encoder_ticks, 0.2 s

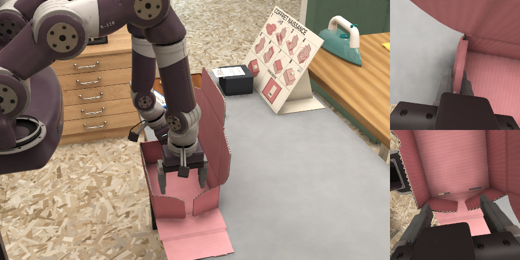R joints -4 52 12 108 -127 -12 43, 415 -126 902, 0 16 -99, 100 -1 0, 90. L joints -12 61 24 101 12 -30 -1, 456 126 832, 42 2 -91, -3 -100 -3, 14. Torso joints 827. Base. Camera 231 -1056 1632, 20 83 -52, 97 -24 -2
1999,2643,2179,3280,598,1913,2538,90,1908,2738,2321,3195,2185,1707,2033,14,827,0,0,2048

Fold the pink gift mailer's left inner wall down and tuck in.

1999,2647,2175,3279,592,1912,2544,90,1905,2758,2319,3179,2201,1706,2018,10,826,0,0,2048
